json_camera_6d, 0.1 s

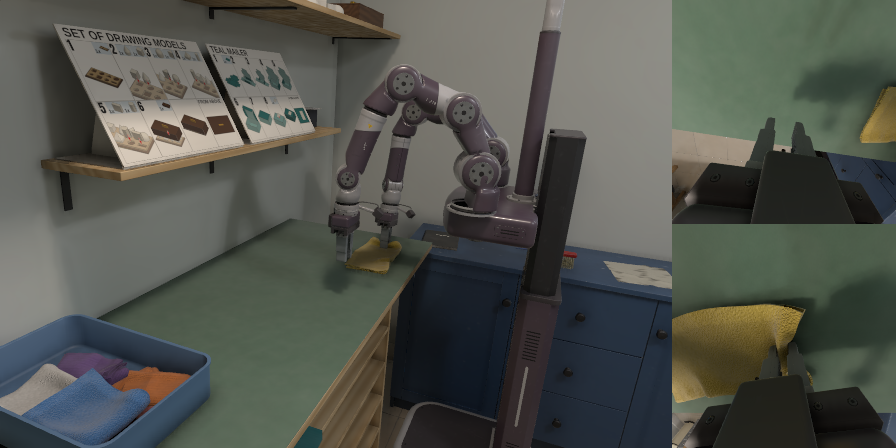R 182 76 1777, -11 98 17, 41 -11 91, 14. L 22 87 1333, -5 96 29, 39 -25 89, 26. Base. Camera 1463, 5 -95 -29
{"right": {"position": [0.182, 0.076, 1.777], "rotation": [-0.907, -0.170, 0.385, 0.406, -0.115, 0.906], "gripper": 0.014}, "left": {"position": [0.022, 0.087, 1.333], "rotation": [-0.919, -0.154, 0.362, 0.391, -0.250, 0.886], "gripper": 0.026}, "base": [0.000, 0.000, 0.000]}

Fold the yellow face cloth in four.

{"right": {"position": [0.182, 0.078, 1.776], "rotation": [-0.908, -0.168, 0.385, 0.406, -0.114, 0.907], "gripper": 0.009}, "left": {"position": [0.022, 0.087, 1.333], "rotation": [-0.919, -0.154, 0.362, 0.391, -0.251, 0.886], "gripper": 0.026}, "base": [0.000, 0.000, 0.000]}
